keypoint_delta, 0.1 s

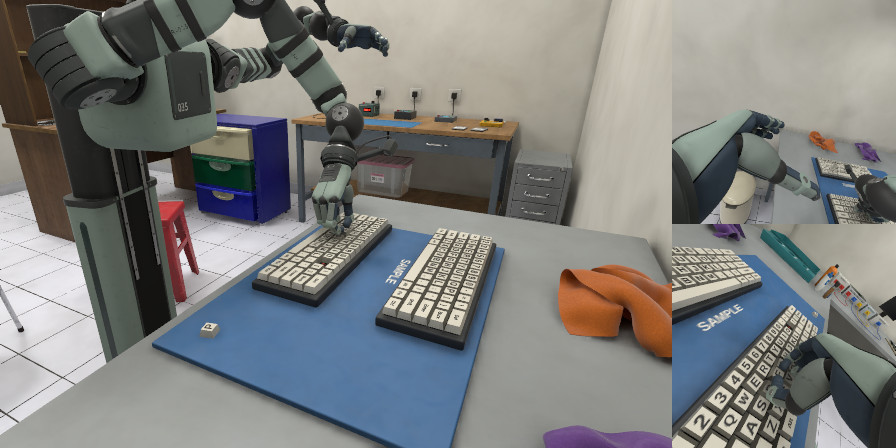R 12 275 645, 18 98 -9, -48 0 -88, 4, tips 14 25 91, 15 48 92, 6 37 60, -8 34 54. L 62 -32 1012, 1 42 -91, -100 9 3, 81, tips 13 10 103, 18 -89 104, 3 -89 105, -11 -90 102. Base. Camera 311, 0 37 93, 100 0 0

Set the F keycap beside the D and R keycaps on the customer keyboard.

R500500500502500504498500496t500499500i500501500m500500500r500500501 L500500500500500501500500501 B500500500
